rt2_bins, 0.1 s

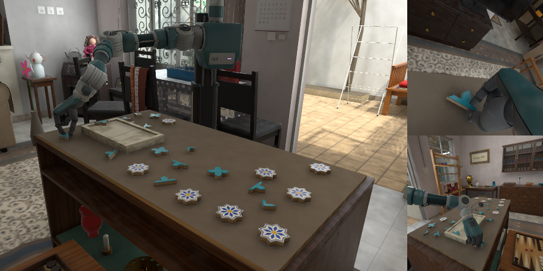R 419 -687 850, 0 0 -100, -5 -100 0, 0, tips 15 39 124, 16 58 125, 7 44 69, -9 41 61, -21 40 55. Base. Camera 1576 -548 1229, -90 29 -33, 30 95 3

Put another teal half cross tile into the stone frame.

0 128 129 136 128 128 128 255 128 128 128 128 128 128 128 128 127 127 128 127 128 128 127 128 128 128
